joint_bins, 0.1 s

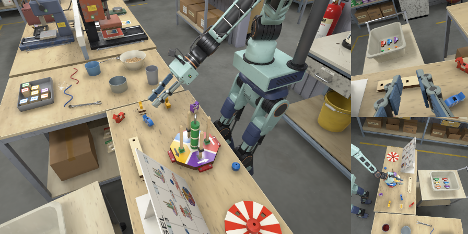R joints -65 33 -56 130 -22 -25 -134, 599 123 223, 80 7 -59, 10 -100 1, 30. Torso joints 428. Base. Camera 755 771 743, -25 -69 -68, -93 37 -3

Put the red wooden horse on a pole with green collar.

153 135 138 121 107 113 131 59 128 128 128 128
